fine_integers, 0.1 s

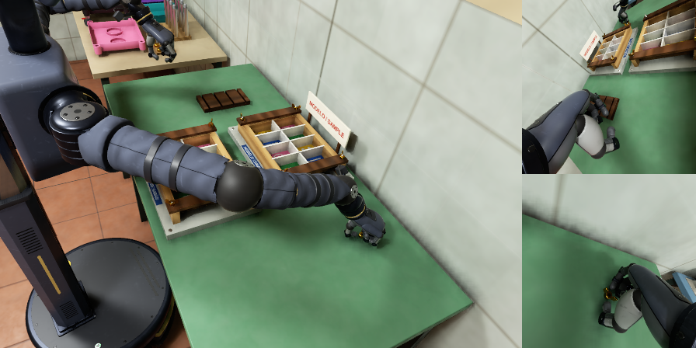R 621 -593 -3, -1 1 -100, 79 -62 -1, 14, tips 17 26 107, 17 67 108, 6 44 74, -10 40 66, -22 39 60. L 460 270 172, 0 0 -100, -57 82 0, 12, tips 17 -28 107, 17 -67 108, 7 -44 74, -10 -40 66, -21 -39 60. Base. Camera -32 -884 801, 48 55 -68, 80 -60 9
62118,-59271,-306,-28178,-13675,80,1410,1698,2634,10684,1748,6718,10751,626,4371,7419,-986,4030,6625,-2176,3867,5973,46008,26957,17236,-9461,29937,-72,1230,1745,-2773,10652,1736,-6654,10773,662,-4352,7398,-1000,-3958,6641,-2099,-3876,5983,0,0,0

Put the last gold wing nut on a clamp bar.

62120,-59175,-623,-28188,-13691,59,1392,1692,2630,10684,1744,6695,10820,625,4373,7431,-988,4033,6626,-2158,3860,5973,45975,26980,17223,-9458,29938,-74,1202,1707,-2839,10639,1735,-6640,10765,660,-4351,7388,-1006,-3972,6643,-2070,-3862,5982,20,0,0
